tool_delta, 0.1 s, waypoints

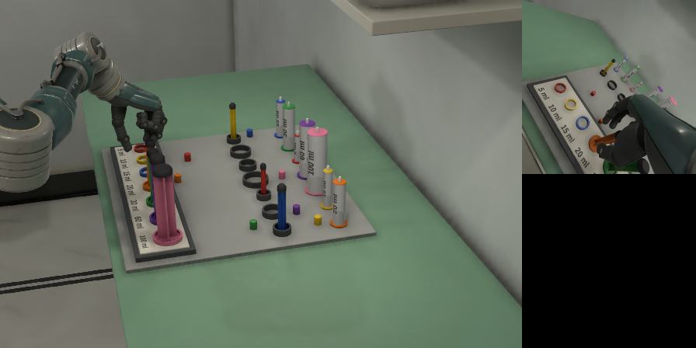R -244 692 1481, 0 100 1, 77 -1 63, 32, tips 14 23 125, 24 70 126, 6 70 125, -10 42 58, -22 42 53. Camera 805, -1 46 89, 100 2 0

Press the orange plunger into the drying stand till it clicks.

R506484510500502500506t501497500i500504500m500503500r500499508l501499504
